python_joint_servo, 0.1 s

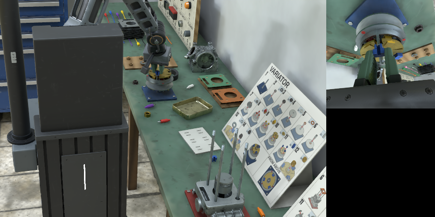R joints 63 17 127 42 20 -71, 291 -350 131, 36 -20 -91, 50 87 1, 17. Torso joints 483. Base. Camera -1361 121 946, 83 -25 -50, -26 -96 6
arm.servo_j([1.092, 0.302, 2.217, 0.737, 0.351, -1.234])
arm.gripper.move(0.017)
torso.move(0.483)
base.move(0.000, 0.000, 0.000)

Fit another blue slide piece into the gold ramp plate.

arm.servo_j([1.096, 0.310, 2.224, 0.766, 0.341, -1.268])
arm.gripper.move(0.000)
